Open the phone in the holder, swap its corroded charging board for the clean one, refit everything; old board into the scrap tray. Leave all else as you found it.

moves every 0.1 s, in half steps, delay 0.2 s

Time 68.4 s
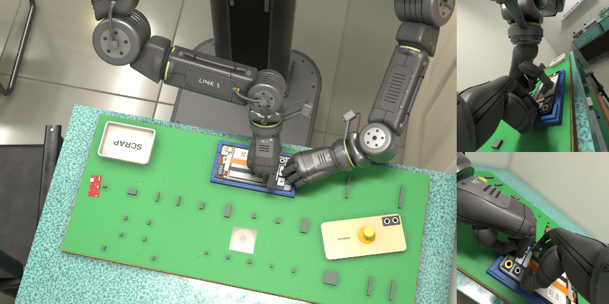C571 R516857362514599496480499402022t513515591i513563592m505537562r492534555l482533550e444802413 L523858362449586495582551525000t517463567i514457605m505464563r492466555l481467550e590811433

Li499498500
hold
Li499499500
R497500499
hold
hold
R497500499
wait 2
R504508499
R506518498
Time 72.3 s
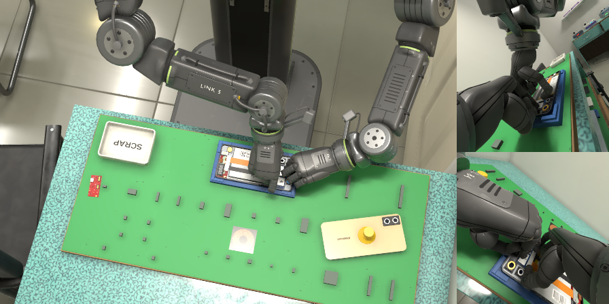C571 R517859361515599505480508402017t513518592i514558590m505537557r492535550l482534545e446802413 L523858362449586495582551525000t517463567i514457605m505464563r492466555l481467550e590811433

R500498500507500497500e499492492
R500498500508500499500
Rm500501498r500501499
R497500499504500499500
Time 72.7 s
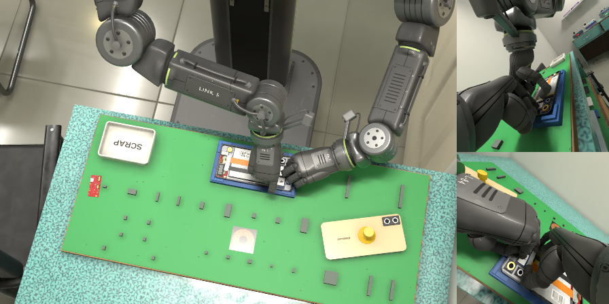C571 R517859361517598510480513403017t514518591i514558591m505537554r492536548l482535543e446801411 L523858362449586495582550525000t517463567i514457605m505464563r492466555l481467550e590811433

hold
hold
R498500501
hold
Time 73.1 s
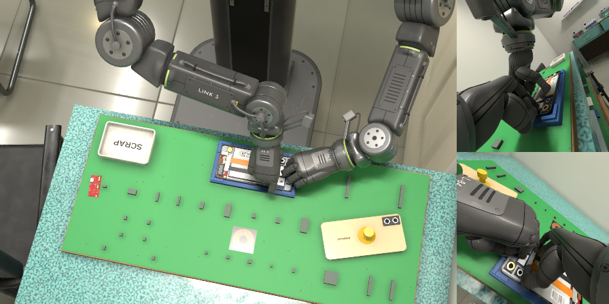C571 R517859361517598511480515403017t514518591i514558591m505538553r492536548l482535543e446801411 L523858362449586495582551525000t517463567i514457605m505464563r492466555l481467550e590811433

R498496501
R500486500e496490491
R492474496e486480480
R479460495498500501500e472472476
R453462490496500501500e451476482
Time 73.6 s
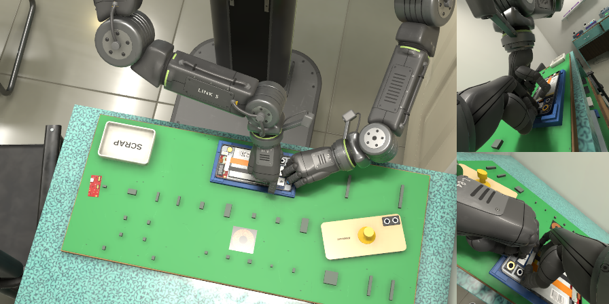C571 R517858361517598511480515403017t514519591i514558591m505538553r492536548l482535543e445801411 L523858362449586495582551525000t517463567i514457605m505464563r492466555l481467550e590811433

R421474483493500503500e428482495
R395488475491500504500e410488506 L496502501
R381496472489498504500e402488513 L496490501
R378498471488498502500e403484519 L488480507500502496500
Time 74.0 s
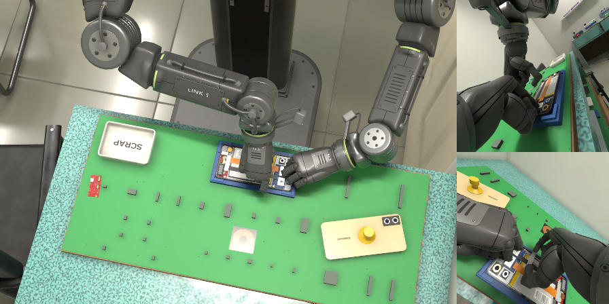C571 R509852359516598508480512403017t514519591i514559591m505538553r492536548l482535543e434796408 L523858362449586495582551525000t517463567i514457605m505464563r492466555l481467550e590811433

R377500473488498502500e406482522 L473474514500508494500i499498500
R380502476488500502500 L454476526500516489500i499498500
R385510479489500504500 L432484536503524484500i500498501
R406526482491500504500 L425496539504528482500i500499501
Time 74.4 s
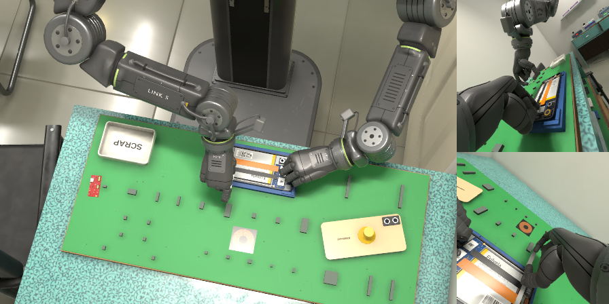C571 R488852353514599502481505402017t514519591i514559591m505538553r492536548l482535543e418794412 L520855362451587496584548524000t517463567i514460605m505464563r492466555l481467550e592810432

R435546486 L428508536504526483500
R465556492 L448518526504520488500i500501500
R485554499 L470526516
R496538501 L488524509
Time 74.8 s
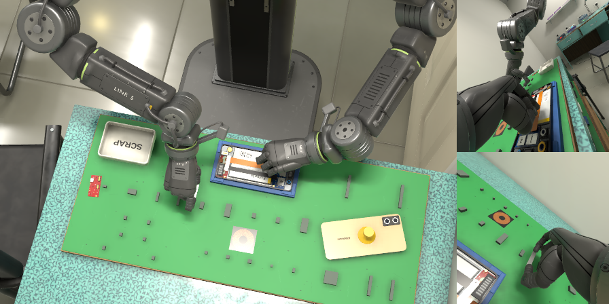C571 R473857350513599497481500402017t514519591i514559591m505538553r492536548l482535543e411794416 L508855369460592505591539512000t517463567i515459605m505464563r492466555l481467550e588811426

R500520504
Li500499500
hold
Li500499500
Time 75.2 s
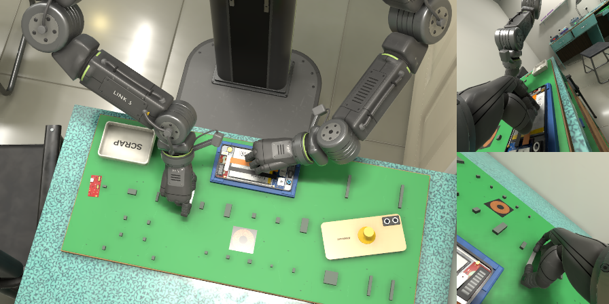C571 R472863350513599497481500402017t514519591i514559591m505538553r492536548l482535543e413796417 L506857370462592507592538509000t517463567i514460605m505464563r492466555l481467550e587812425

Li500499500
Li500499500
Rt500503502i500497502m500499502r500499501l500500501
Rt499491508i499509508m500500505r500497503l501497503
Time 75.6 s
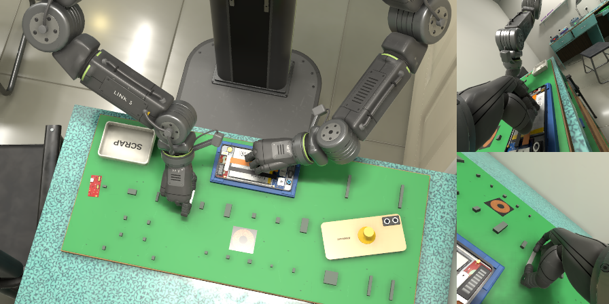C571 R472863350513599497481500402016t514519591i514559591m505538553r492536548l482535543e413796417 L506857370462592507592538509000t517463567i515460604m505464563r492466555l481467550e587812425

Rt498483510i498519510m500498507r500497505l501498506
Rt498480508i499521508m500499507r500499506
Rt498478505i499523505m500500505
Rt498479502i500521501
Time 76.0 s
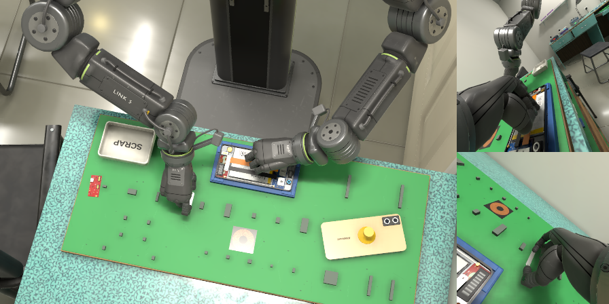C571 R472861349513599496481499402025t513514598i513566600m505536560r492533552l482533548e412795417 L506857370462592506592538509000t517463567i515460604m505464563r492466555l481467550e587812425

Rt498478501i500518500r500500502l500500501
Rt498479500i500509499
Rt498482499i500495500
R498520507i500491500
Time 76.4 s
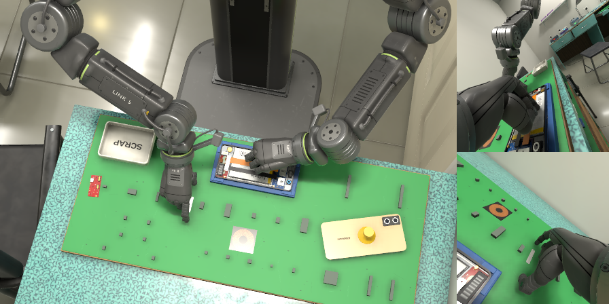C571 R472861349513599498481500402048t512502601i513588602m505537562r492534555l482533550e412795416 L506857370462592507592538509000t517463567i515460604m505464563r492466555l481467550e587812425

R498518507496500501500i500492500
R498514507t499495498i500492501 Li500498500
R498508507t499500499i500491501
R498504507t499504500i500490502
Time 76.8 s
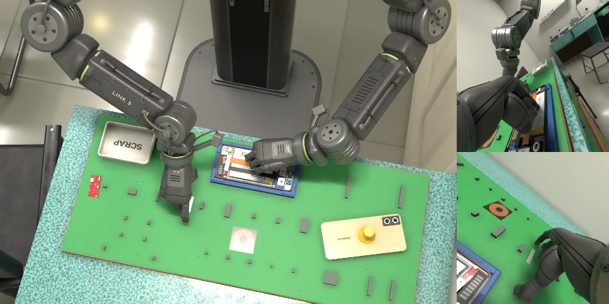C571 R472861349513599497481500402059t512489599i513585601m505537562r492534556l482533550e412795416 L506857370462592507592538509000t517463567i515460604m505464563r492466555l481467550e587812425

R498500507t500507501i500489502
R500496504t497510500i500489501
R500494504t500509500i500491501
R499492503t499505501i500494500
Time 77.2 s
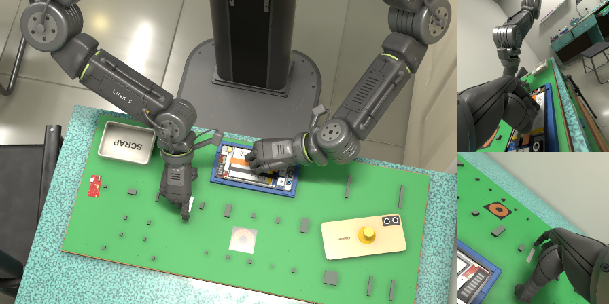C571 R472861349512599496481499402050t512495600i513578602m505537562r492534556l482533550e412795417 L506857370462592507592538509000t517463567i515460604m505464563r492466555l481467550e587812425

R499486503t501502502i500501500 Li499497500
R499484503t501500502i500505500 Li499497500
Ri500506500 Li499496500
R500494500t501500500
